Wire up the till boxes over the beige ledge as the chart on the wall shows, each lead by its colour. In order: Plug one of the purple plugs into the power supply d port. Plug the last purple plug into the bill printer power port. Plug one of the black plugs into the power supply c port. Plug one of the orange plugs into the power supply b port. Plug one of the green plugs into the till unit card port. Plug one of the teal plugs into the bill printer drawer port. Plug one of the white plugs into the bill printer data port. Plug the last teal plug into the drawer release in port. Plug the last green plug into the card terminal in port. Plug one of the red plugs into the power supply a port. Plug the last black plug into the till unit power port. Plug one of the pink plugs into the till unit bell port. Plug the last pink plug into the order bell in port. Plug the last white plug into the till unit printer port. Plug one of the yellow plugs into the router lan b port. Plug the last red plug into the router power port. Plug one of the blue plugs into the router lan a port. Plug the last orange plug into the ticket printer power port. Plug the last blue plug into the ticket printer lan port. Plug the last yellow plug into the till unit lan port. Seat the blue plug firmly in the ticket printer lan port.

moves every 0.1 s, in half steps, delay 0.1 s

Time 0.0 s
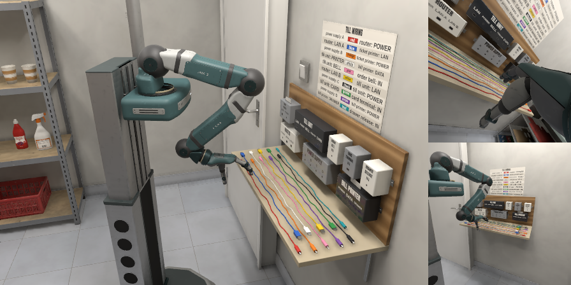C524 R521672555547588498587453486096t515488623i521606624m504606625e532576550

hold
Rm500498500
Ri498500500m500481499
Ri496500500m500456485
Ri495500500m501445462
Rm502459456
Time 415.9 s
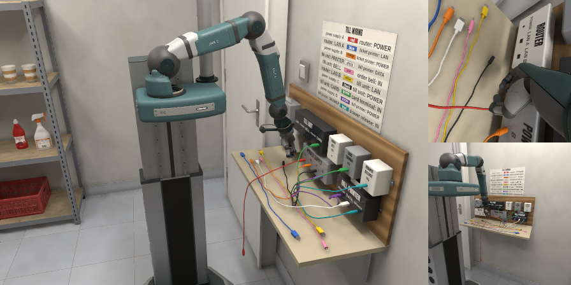C524 R581673591516588454543536583010t518529606i517565608m506544574e536532580

R494506507516532497500
R494506507518532496500
R494506507519532498500
R495508509519530498500
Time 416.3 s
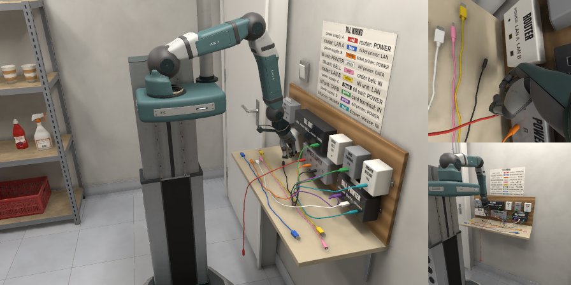C524 R579674593507593463563524574010t518529606i517565608m506544574e536533580

R495508509519530498500
R495506509519530498500
R497506508521530497500
R497508508521530497500
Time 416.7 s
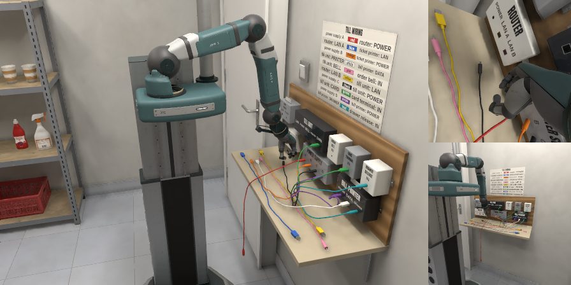C524 R578676595501597476579514560010t518529606i517565608m506544574e536535580

R497508508522530499500
R497508508522530499500
R497508508522530499500
R497508508522528499500
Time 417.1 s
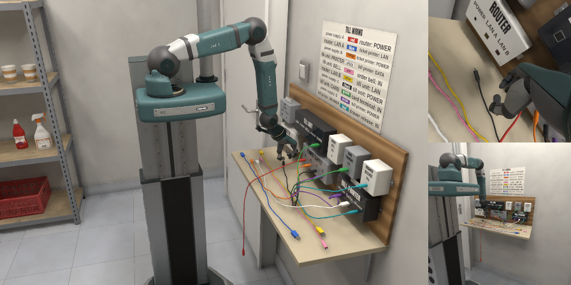C524 R577678598498600494592504540010t518529606i517565608m506544574e537538580

R497508508523528498500
R497508508523528498500
R497508508523528498500
R497508508524528500500
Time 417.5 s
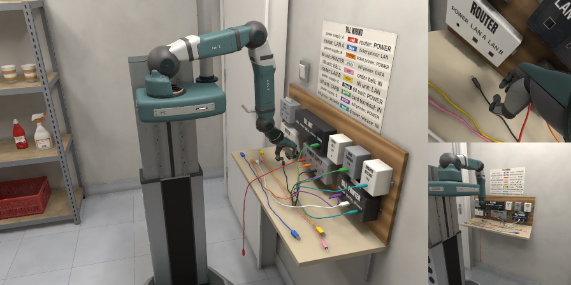C524 R577680600499600509598499522010t518529606i517565608m506544574e538541581

R497508508524526500500
R500508509524526500500
R498510510526526499500
R497510508526526499500
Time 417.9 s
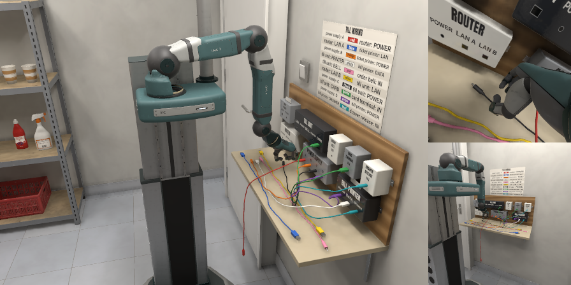C524 R577681602502596527600497501010t518529606i517565608m506544574e538545581

R497508508526526499500
R499508507526524499500
R498506505516516502500
R499502503
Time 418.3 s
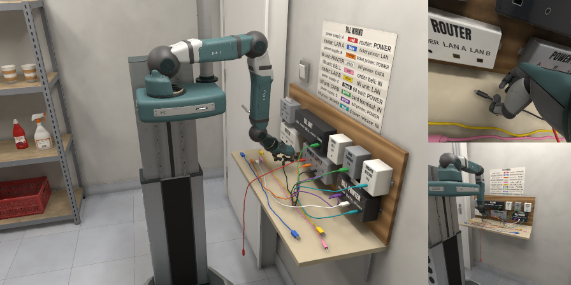C524 R576683605509589544598499482010t518529606i517565608m506544574e538550582

hold
R500498500499500498500
hold
hold
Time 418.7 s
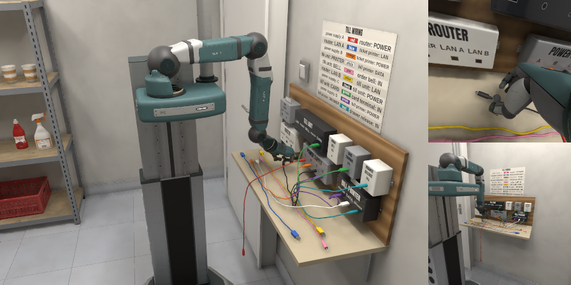C524 R576683605510588546598500479010t518529606i517565608m506544574e538550582

R503512523498494501500
R507524541498490501500
R505532537498492501500
R503532523500496500500
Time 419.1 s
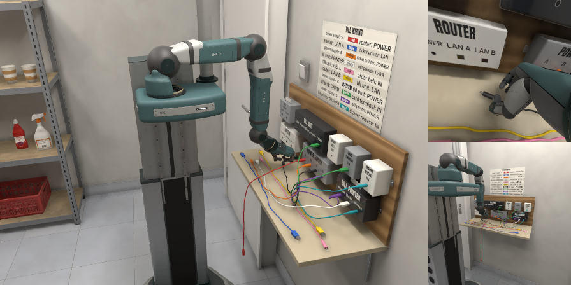C524 R577687611507589546599500484010t518529606i517565608m506544574e537555586

R500530509500498500500
R501522502
R500512500
hold
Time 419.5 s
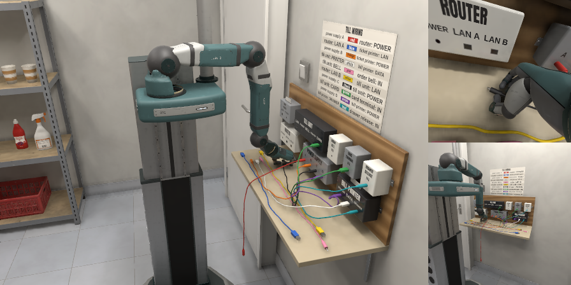C524 R578692613507589546599500485010t518529606i517565608m506544574e537559586

hold
Rt500504500i501495500
hold
Ri501495500
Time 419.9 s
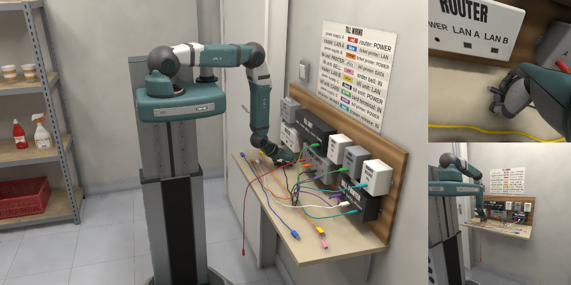C524 R578692613507589546599500485007t518531606i518563608m506544574e537560586

Rt499502500i500495500
Rt499502500i500495500
Ri500495500
Rt500499499i500499499
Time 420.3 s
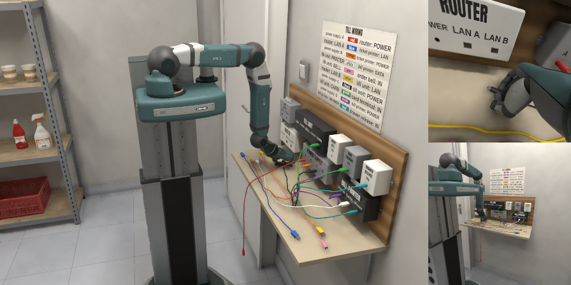C524 R578692613507589546599500485002t518534607i518557608m507544574e537559586

Rt500500499m500500497
Rt500503499i500498499
Rm500500497
Rm500500497
